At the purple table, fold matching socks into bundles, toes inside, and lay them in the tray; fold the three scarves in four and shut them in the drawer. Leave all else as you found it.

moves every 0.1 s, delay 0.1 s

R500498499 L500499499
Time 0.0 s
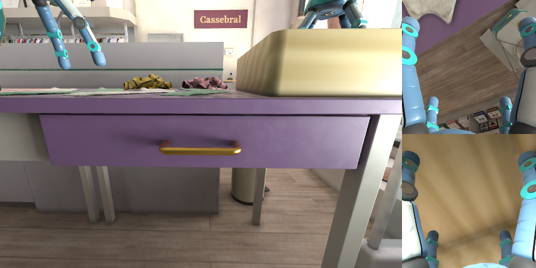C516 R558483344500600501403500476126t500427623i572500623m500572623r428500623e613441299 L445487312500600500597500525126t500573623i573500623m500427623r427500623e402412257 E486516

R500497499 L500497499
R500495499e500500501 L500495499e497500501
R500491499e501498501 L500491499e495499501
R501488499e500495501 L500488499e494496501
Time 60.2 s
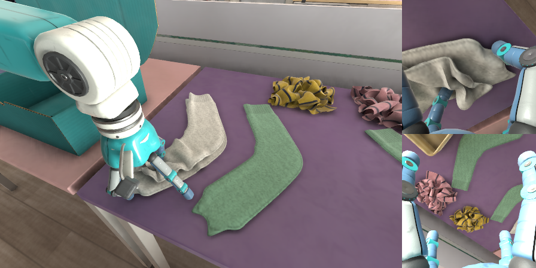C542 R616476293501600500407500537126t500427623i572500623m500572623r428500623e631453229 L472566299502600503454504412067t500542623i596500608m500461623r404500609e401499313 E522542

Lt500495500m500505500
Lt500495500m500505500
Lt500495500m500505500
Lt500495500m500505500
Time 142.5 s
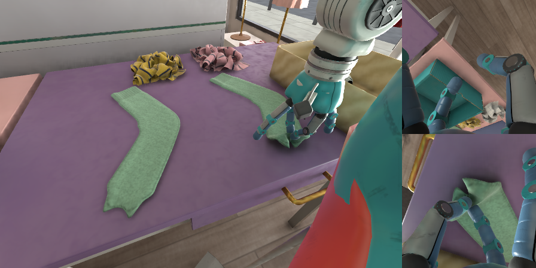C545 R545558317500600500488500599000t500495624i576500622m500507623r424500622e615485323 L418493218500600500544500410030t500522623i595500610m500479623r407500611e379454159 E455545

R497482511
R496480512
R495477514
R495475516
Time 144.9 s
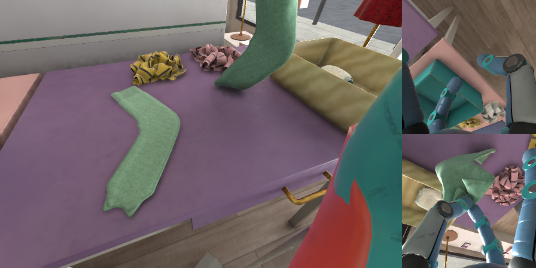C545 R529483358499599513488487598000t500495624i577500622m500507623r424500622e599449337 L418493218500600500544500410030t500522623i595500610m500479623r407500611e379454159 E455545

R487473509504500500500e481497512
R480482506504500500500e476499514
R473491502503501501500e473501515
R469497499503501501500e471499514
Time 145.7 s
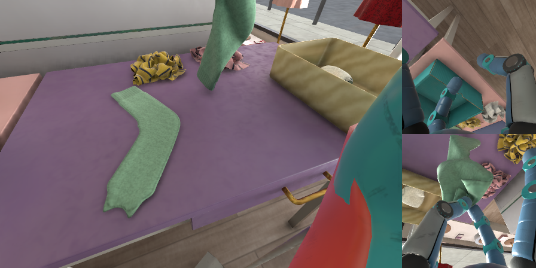C545 R507473361499597523490477597000t500495624i577500622m500507623r424500622e577447348 L418493218500600500544500410030t500522623i595500610m500479623r407500611e379454159 E455545

R468499498503501501500e473488504
R468499498503501501500e472489503
R468499498503501501500e472490502
R468499499502501501500e470491501
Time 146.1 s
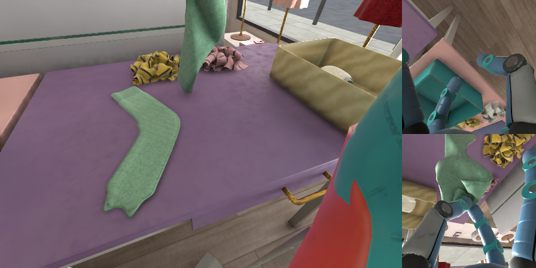C545 R493473361498596527492473596000t500495624i577500622m500507623r424500622e565442350 L418493218500600500544500410030t500522623i595500610m500479623r407500611e379454159 E455545

R468498499502501500500e470492500
R468498498503501501500e470493499
R468499498503501501500e470495498
R469499498503501501500
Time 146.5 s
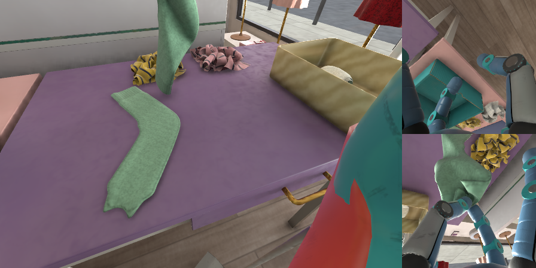C545 R478473360498595530494470595000t500495624i577500622m500507623r424500622e551439350 L418493218500600500544500410030t500522623i595500610m500479623r407500611e379454159 E455545

R468498498503501501500
R468498498503501500500
R468499498503501500500
R468499498503501501500
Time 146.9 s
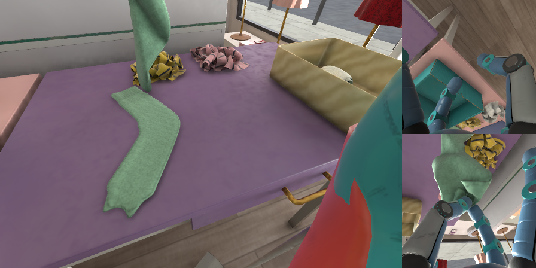C545 R464473360499594534495466594000t500495624i577500622m500507623r424500622e537438348 L418493218500600500544500410030t500522623i595500610m500479623r407500611e379454159 E455545

R468499498503501501500
R476498498
R489498499
hold
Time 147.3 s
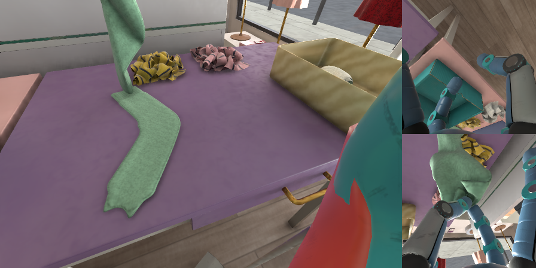C545 R452473359499593537497463593000t500495624i577500622m500507623r424500622e524438344 L418493218500600500544500410030t500522623i595500610m500479623r407500611e380454159 E455545

hold
hold
hold
R501498499
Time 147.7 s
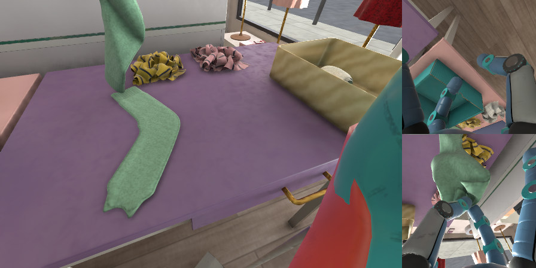C545 R452473359498593537497463593000t500495624i577500622m500507623r424500622e523438344 L418493218500600500544500410030t500522623i595500610m500479623r407500611e379454159 E455545

hold
hold
hold
E507495
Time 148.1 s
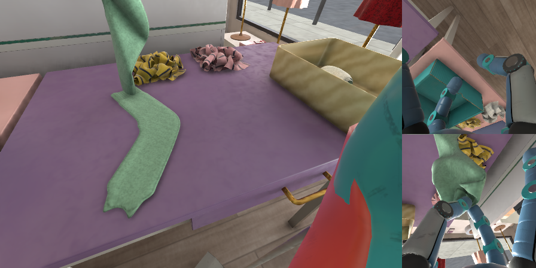C545 R452473359498593537497463593000t500495624i577500622m500507623r424500622e523438344 L418493218500600500544500410030t500522623i595500610m500479623r407500611e379454159 E455545

E529479
E557458
E578442
E580441
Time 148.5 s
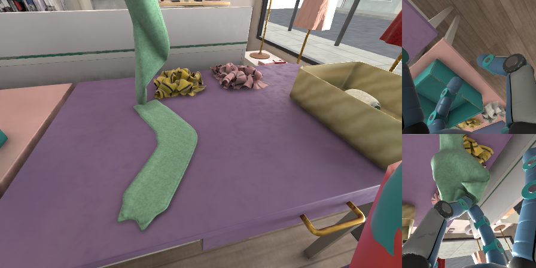C539 R471475363504593537510463592000t500495624i577500622m500507623r424500622e540440338 L417495229500600500530500405030t500522623i595500610m500479623r407500611e370457176 E463539

E559457
hold
hold
hold
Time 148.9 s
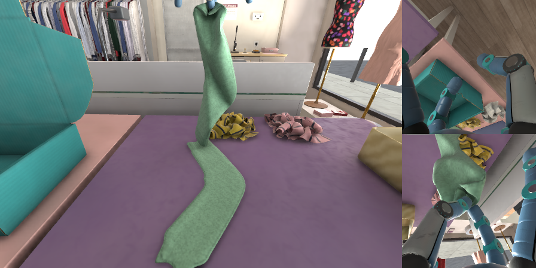C529 R504479364513593535533463587000t500495624i577500622m500507623r424500622e565444322 L419499247500600500506500400030t500522623i595500610m500479623r407500611e360460207 E478528

hold
hold
hold
hold
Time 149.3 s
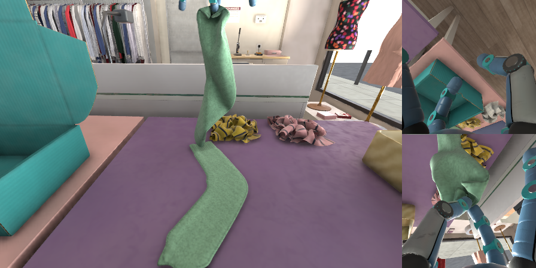C528 R505479364513593535533463587000t500495624i577500622m500507623r424500622e565444322 L419499247500600500505500400030t500522623i595500610m500479623r407500611e360460208 E478528

hold
hold
hold
hold
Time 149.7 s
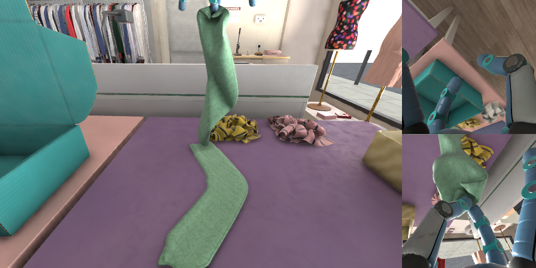C528 R505479364513593535533463587000t500495624i577500622m500507623r424500622e565444322 L419499247500600500505500400030t500522623i595500610m500479623r407500611e360460208 E478528

hold
hold
hold
hold
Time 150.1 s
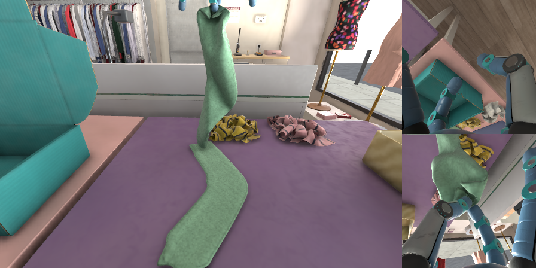C528 R505479364513593535533463587000t500495624i577500622m500507623r424500622e565444322 L419499247500600500505500400030t500522623i595500610m500479623r407500611e360460208 E478528

hold
hold
hold
hold
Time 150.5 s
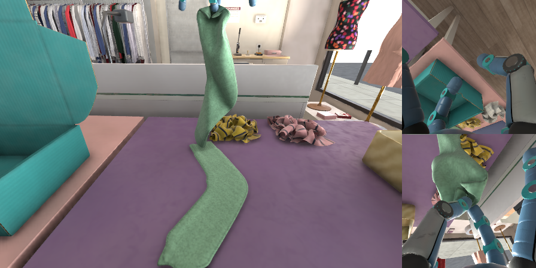C528 R505479364513593535533463587000t500495624i577500622m500507623r424500622e565444322 L419499247500600500505500400030t500522623i595500610m500479623r407500611e360460208 E478528

hold
hold
hold
hold
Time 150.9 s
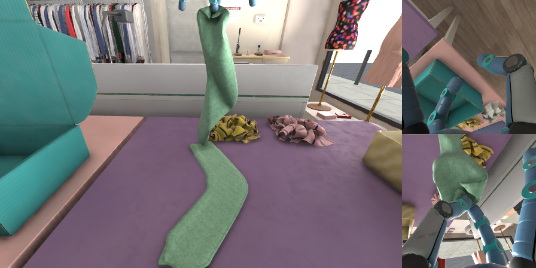C528 R505479364513593535533463587000t500495624i577500622m500507623r424500622e565444322 L419499247500600500505500400030t500522623i595500610m500479623r407500611e360460208 E478528

hold
hold
hold
hold
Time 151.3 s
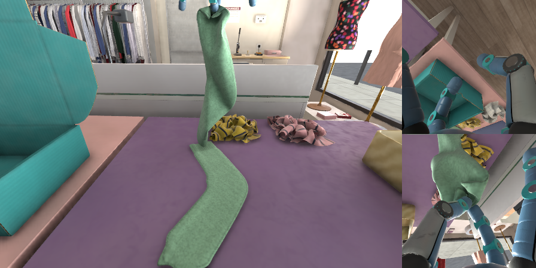C528 R505479364513593535533463587000t500495624i577500622m500507623r424500622e565444322 L419499247500600500505500400030t500522623i595500610m500479623r407500611e360460208 E478528

hold
hold
hold
hold
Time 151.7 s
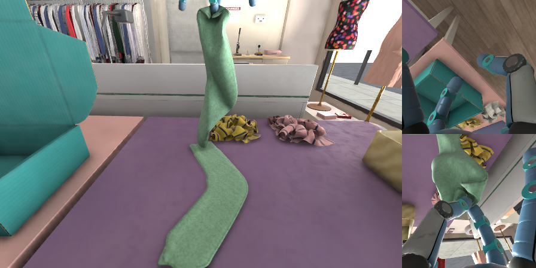C528 R505479364513593535533463587000t500495624i577500622m500507623r424500622e565444322 L419499247500600500505500400030t500522623i595500610m500479623r407500611e360460208 E478528

hold
hold
hold
R500499500501500500500
R500499505
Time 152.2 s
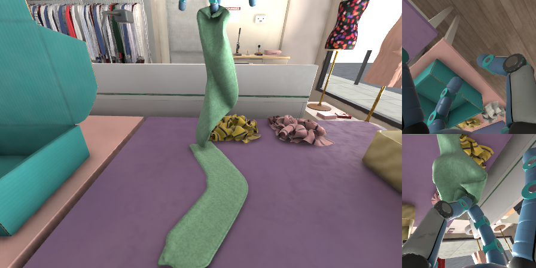C528 R505479364513593535533463587000t500495624i577500622m500507623r424500622e565444322 L419499247500600500505500400030t500522623i595500610m500479623r407500611e360460208 E478528

R500499512502500499500
R499499515503500499500
R499499515
R499500515502500499500
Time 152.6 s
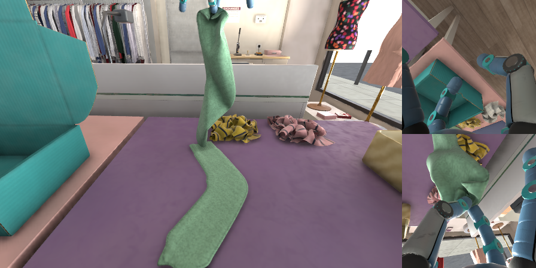C528 R505479368514592537533460586000t500495624i577500622m500507623r424500622e564444322 L419499247500600500505500400030t500522623i595500610m500479623r407500611e360460208 E478528

R499500513503500499500
R500501507
R501503501
R501505499
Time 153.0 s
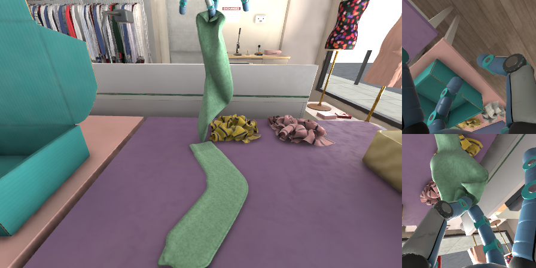C528 R505480374515591540533458585000t500495624i577500622m500507623r424500622e561445322 L419499247500600500505500400030t500522623i595500610m500479623r407500611e360460208 E478528

R500505498
R501507496
R502509494
R502510493e505502501
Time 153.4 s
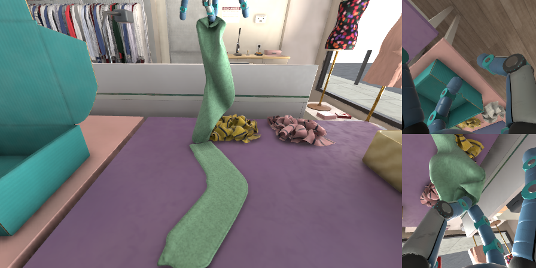C528 R505483374515591540533458585000t500495624i577500622m500507623r424500622e562447322 L419499247500600500505500400030t500522623i595500610m500479623r407500611e360460208 E478528

R502510493
R503510492499500500500
R503511490498500501500
R504512487498500501500
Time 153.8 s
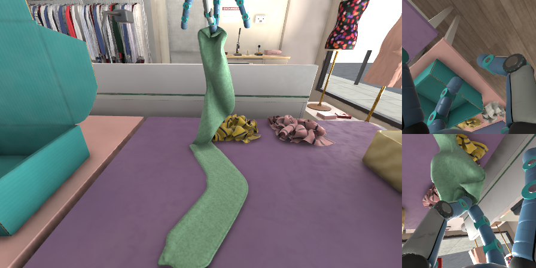C528 R506488371515591539533458585000t500495624i577500622m500507623r424500622e565448323 L419499247500600500505500400030t500522623i595500610m500479623r407500611e360460208 E478528

R505513485497500501500
R505513484497500501500
R505514484497500501500
R505514484497500501500
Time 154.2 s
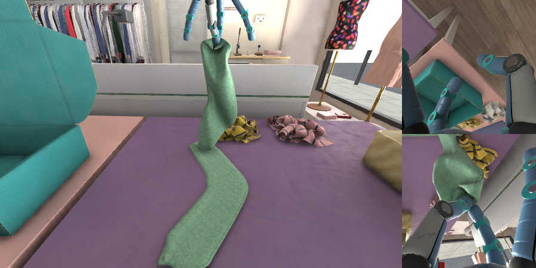C528 R507495365513592536533462586000t500495624i577500622m500507623r424500622e569451324 L419499247500600500505500400030t500522623i595500610m500479623r407500611e360460208 E478528

R505513483497500501500
R505513484497501501500
R506513484497501501500
R506514484497500501500
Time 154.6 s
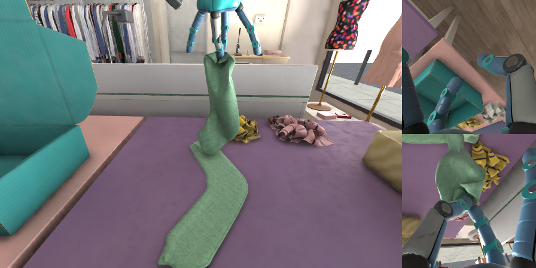C528 R509501358512594532534466588000t500495624i577500622m500507623r424500622e573455324 L419499247500600500505500400030t500522623i595500610m500479623r407500611e360460208 E478528

R505514484497500501500
R505513485496500501500
R504513484496500501500e509504499
R503514484497500502500
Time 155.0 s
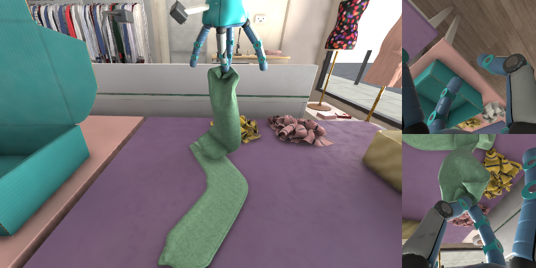C528 R512508351510596527534471589000t500495624i577500622m500507623r424500622e577458324 L419499247500600500505500400030t500522623i595500610m500479623r407500611e360460208 E478528

R501514484497500501500
R501514484497500501500
R500514485497500501500
R501514485497500501500
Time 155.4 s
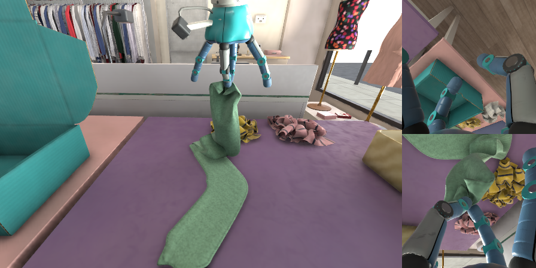C528 R512515344508597522535476591000t500495624i577500622m500507623r424500622e580461324 L419499247500600500505500400030t500522623i595500610m500479623r407500611e360460208 E478528

R501515484496500501500
R501515484496500502500
R500514484497500502500
R500514485497500501500
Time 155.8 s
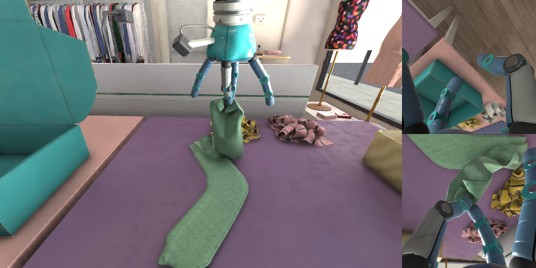C528 R512522337506598517535482592000t500495624i577500622m500507623r424500622e581465324 L419499247500600500505500400030t500522623i595500610m500479623r407500611e360460208 E478528

R500515484496500501500
R501514484497500501500
R501514484497500501500
R500514485497500501500
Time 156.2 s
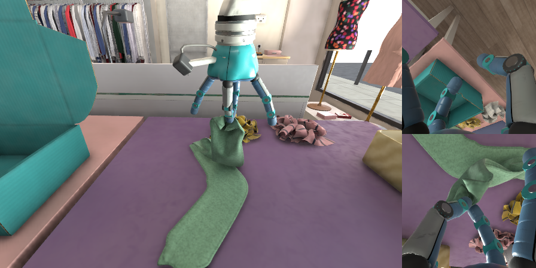C528 R512529330505599512536487593000t500495624i577500622m500507623r424500622e582469323 L419499247500600500505500400030t500522623i595500610m500479623r407500611e360460208 E478528

R500514484497500502500
R497514485497500501500
R494514486498500501500
R491514487498500501500
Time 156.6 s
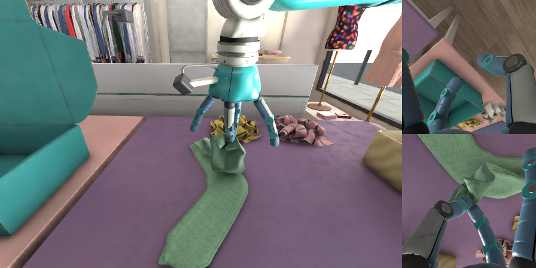C528 R512536324503600508536492593000t500495624i577500622m500507623r424500622e582474323 L419499247500600500505500400030t500522623i595500610m500479623r407500611e360460208 E478528

R492514487498500501500
R492514486498500501500e490509500
R492514486e489509500
R491514486498500501500e490510500
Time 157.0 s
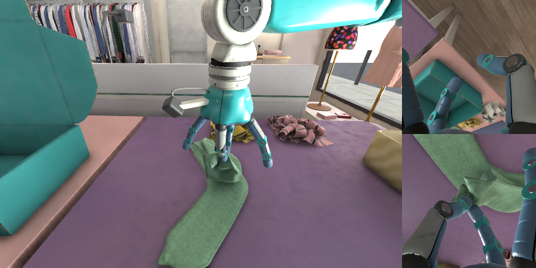C528 R508543318502600505536495593000t500495624i577500622m500507623r424500622e578479323 L419499247500600500505500400030t500522623i595500610m500479623r407500611e360460208 E478528

R492514487
R492514487498500501500
R491514486
R492513487499500500500
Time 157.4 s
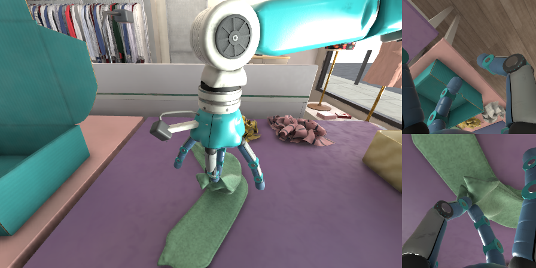C528 R504550312500600502536498593000t500495624i577500622m500507623r424500622e574483323 L419499247500600500505500400030t500522623i595500610m500479623r407500611e360460208 E478528

R492513487498500500500
R493512488
R493511489
R493510489
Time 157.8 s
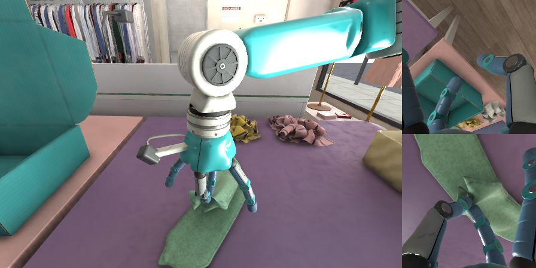C528 R500556307500600500536500593000t500495624i577500622m500507623r424500622e569489322 L419499247500600500505500400030t500522623i595500610m500479623r407500611e360460208 E478528

R493510489
R494510490
R494510490
R494509489
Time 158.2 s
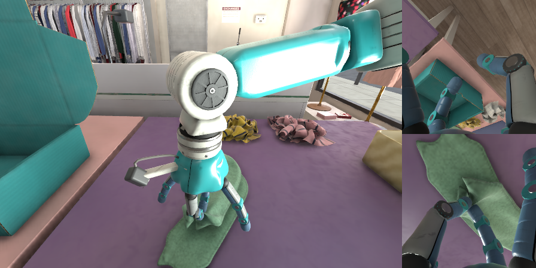C528 R497561302500600499536500593000t500495624i577500622m500507623r424500622e565493321 L419499247500600500505500400030t500522623i595500610m500479623r407500611e360460208 E478528

R493510489
R493510490
R494509490
R497505493
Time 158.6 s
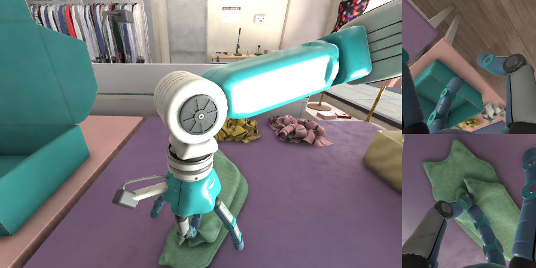C528 R494566298500600499536500593000t500495624i577500622m500507623r424500622e561497319 L419499247500600500505500400030t500522623i595500610m500479623r407500611e360460208 E478528

hold
hold
hold
E502508
E507529
